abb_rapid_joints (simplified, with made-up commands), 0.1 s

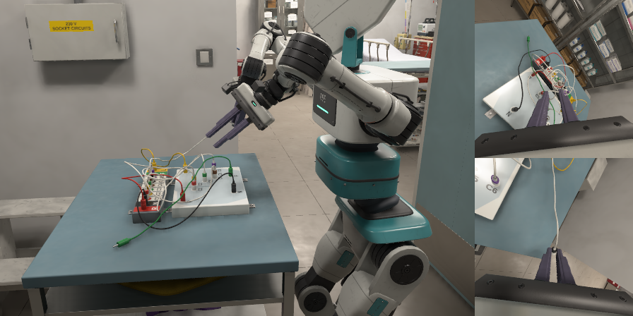R joints 137 43 -122 130 -80 103 -127, 361 -313 153, 15 -56 -81, 30 -76 58, 13. L joints 124 21 -101 128 -115 80 -8, 462 17 191, 76 -11 -64, 53 -47 71, 26. Torso joints 333. Base. Camera 530 1158 523, -11 -94 -32, -99 12 -2
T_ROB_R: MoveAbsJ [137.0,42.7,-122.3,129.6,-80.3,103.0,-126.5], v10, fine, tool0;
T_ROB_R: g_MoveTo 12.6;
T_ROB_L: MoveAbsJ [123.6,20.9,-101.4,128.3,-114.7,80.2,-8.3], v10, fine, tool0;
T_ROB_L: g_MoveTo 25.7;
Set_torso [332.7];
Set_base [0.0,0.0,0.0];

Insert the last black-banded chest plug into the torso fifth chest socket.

T_ROB_R: MoveAbsJ [140.5,40.7,-117.5,138.2,-86.6,97.1,-109.8], v400, fine, tool0;
T_ROB_R: g_MoveTo 0.0;
T_ROB_L: MoveAbsJ [120.6,23.3,-102.0,124.3,-116.3,83.2,6.4], v300, fine, tool0;
Set_base [-0.1,0.0,0.0];
